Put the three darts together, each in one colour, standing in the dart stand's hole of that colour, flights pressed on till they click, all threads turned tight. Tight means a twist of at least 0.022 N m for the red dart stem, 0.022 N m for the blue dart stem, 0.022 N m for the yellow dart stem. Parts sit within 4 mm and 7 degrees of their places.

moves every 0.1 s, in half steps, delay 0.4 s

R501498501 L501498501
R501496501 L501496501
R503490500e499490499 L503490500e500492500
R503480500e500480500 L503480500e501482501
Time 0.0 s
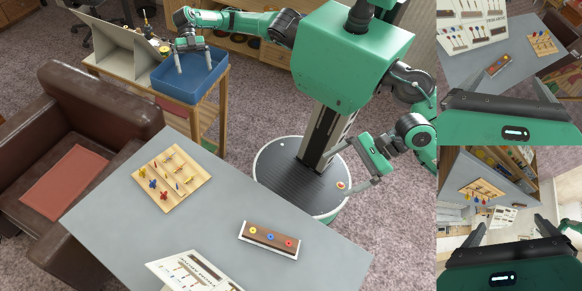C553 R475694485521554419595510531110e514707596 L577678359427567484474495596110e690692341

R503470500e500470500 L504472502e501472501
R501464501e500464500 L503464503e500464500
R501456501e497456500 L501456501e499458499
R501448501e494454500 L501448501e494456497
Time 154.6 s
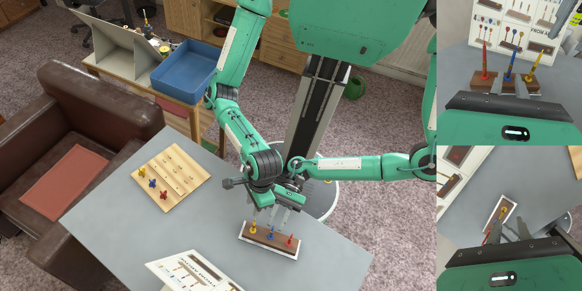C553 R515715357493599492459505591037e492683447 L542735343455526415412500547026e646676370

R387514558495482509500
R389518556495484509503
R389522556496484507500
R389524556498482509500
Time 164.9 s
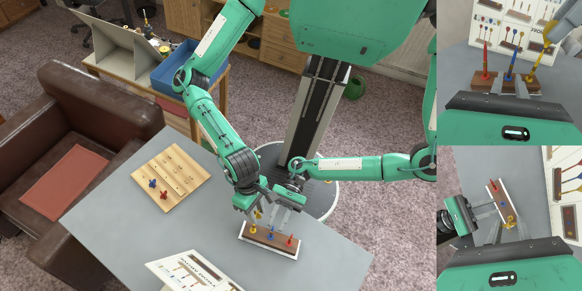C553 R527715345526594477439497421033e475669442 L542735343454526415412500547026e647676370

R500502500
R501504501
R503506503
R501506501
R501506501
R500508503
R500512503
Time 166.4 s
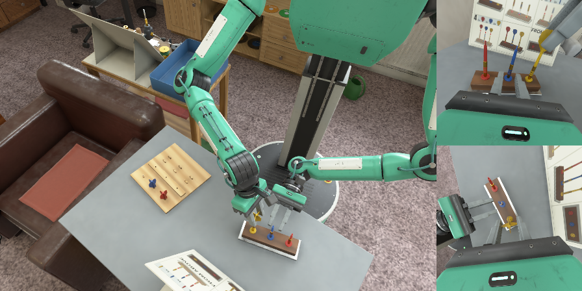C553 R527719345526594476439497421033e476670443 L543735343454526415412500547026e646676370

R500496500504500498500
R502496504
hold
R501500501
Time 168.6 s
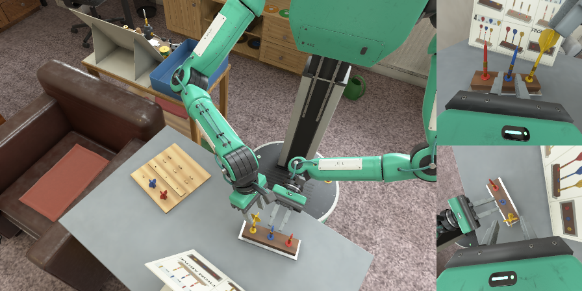C553 R521708348523595479430501428048e472666442 L543735343454526415412500547026e646676370

R389528554503556503500
R390530552502556504500
R391534553500556503500
R391536553497556503500
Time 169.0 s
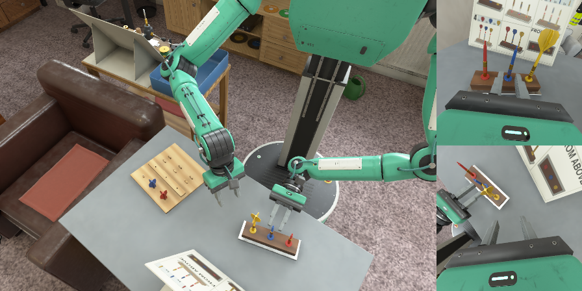C553 R497712360511596476407501462048e463666460 L542735343454526415412500547026e647676370

R391538553497556503500
R393538552496556502500
R394540550495554503500
R394540550495554503500
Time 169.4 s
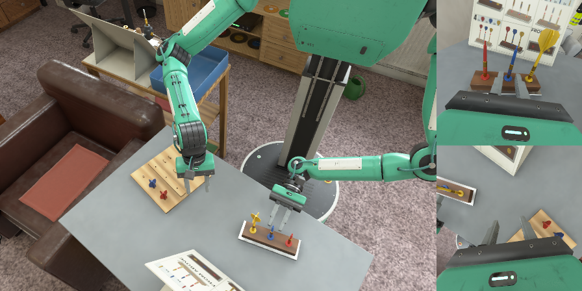C553 R475718370500596473400500499048e459665476 L542735343454526415412500547026e646676370

R404536548493550502500
R418532542493544502500
R444524530495530503500
R467512519497518503500
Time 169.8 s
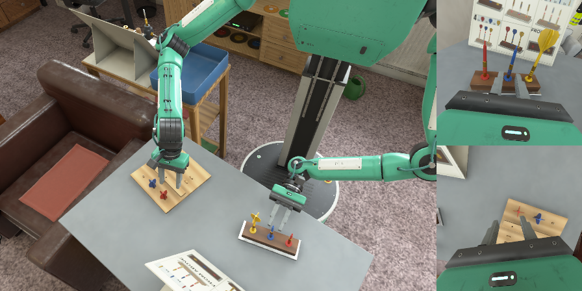C553 R449728382486595473410499544048e458664488 L542735343454526415412500547026e646676370

R486504509499508501500
hold
R503498500
hold
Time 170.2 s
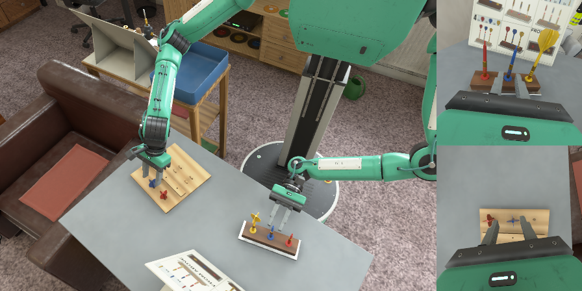C553 R438733388479594473420500560048e458664494 L542735343454526415412500547026e647676370

hold
hold
hold
R503496500
R504496498
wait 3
R504512501500502500497
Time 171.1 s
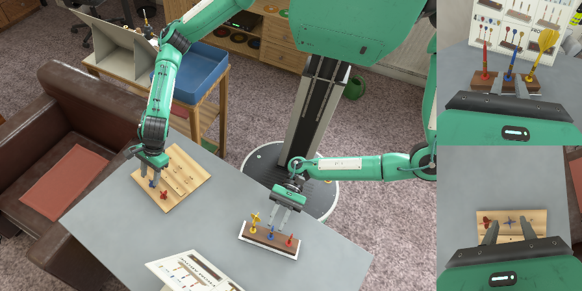C553 R437733388479594473421500561048e459664493 L542735343454526415412500547026e646676370

R504528501
R504534501e508510488
R503530500
R503516500
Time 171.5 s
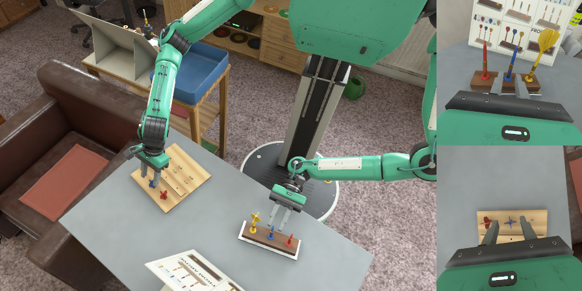C553 R437734388479594473421500561047e459665493 L542735343454526415412500547026e646676370

R503504503
hold
hold
hold
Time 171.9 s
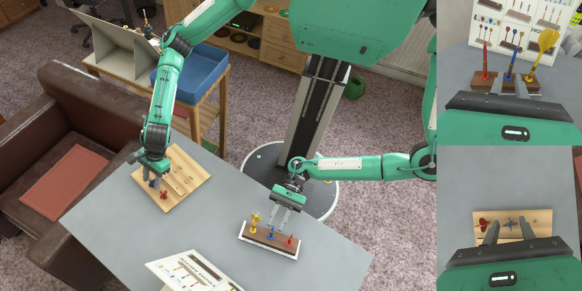C553 R438741387479594473421500562045e461667492 L542735343454526415412500547026e646676370

R501502501501498501500
R502508504
R502508504
R502506504
R501502501
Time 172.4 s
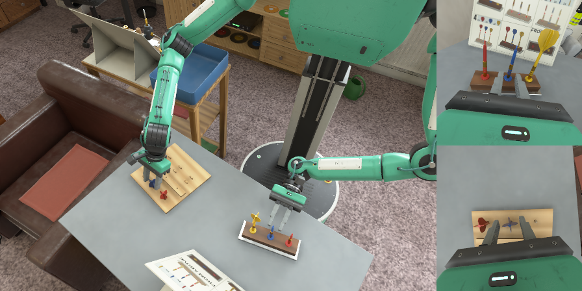C553 R438742388479594473421499561045e461667492 L542735343454526415412500547026e646676370

hold
hold
R501498501499500501479
hold
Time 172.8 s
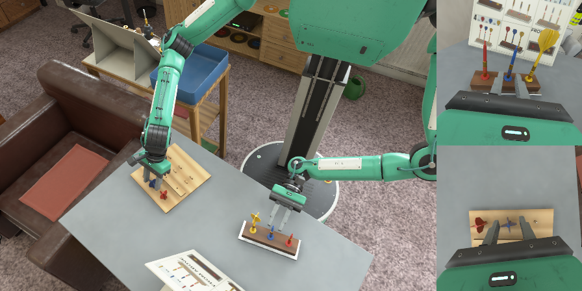C553 R438743388479594473421499561045e461667492 L542735343454526415412500547026e646676370

hold
hold
R504496501
R504492501
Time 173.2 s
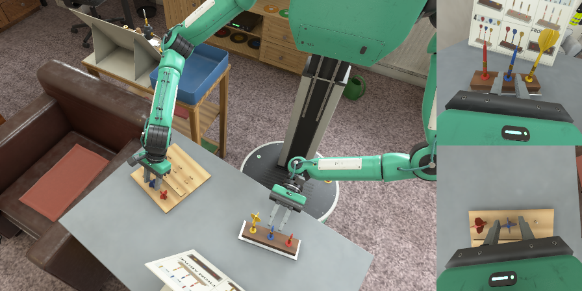C553 R437743388478594473421499561033e461667492 L542735343454526415412500547026e646676370

R501488501
R501486501
R503482500
R503478500
R501478501
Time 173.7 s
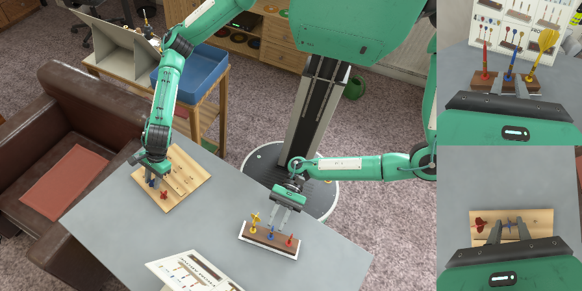C553 R437742388478594473421499561033e461667492 L542735343454526415412500547026e646676370

R501486501
hold
hold
hold
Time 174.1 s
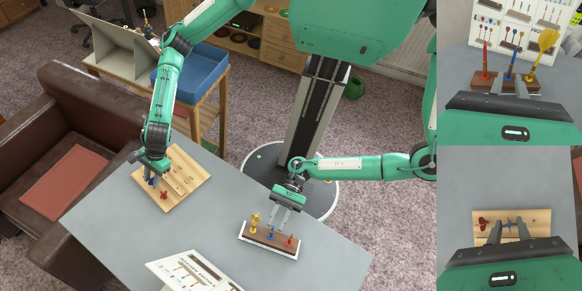C553 R437738388478594473421499561033e460666493 L542735343454526415412500547026e646676370

hold
R503480503
R504458501500498500500
R515432492501494499500
R531418480503488500500
R563428459504476498500
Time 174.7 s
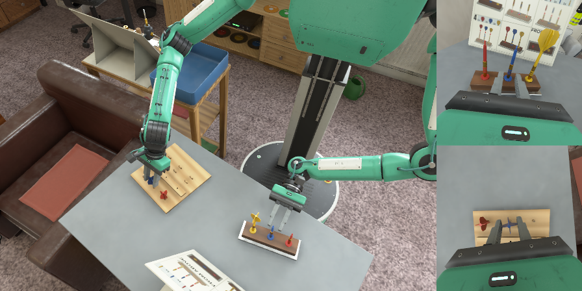C553 R438737388478594473421499561033e459665493 L542735343454526415412500547026e646676370

R591452442506464500500
R605468430507460498500
R607474427507458498500
R608476430507458498500
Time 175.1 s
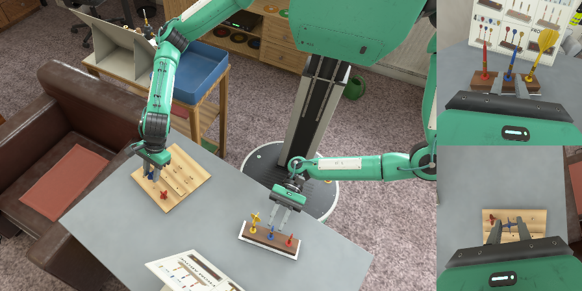C553 R445722383482594472415499553033e456662491 L542735343454526415412500547026e646676370

R608476433504458498500
R608476432504458498500
R608476430504456498500
R609474428501456499500
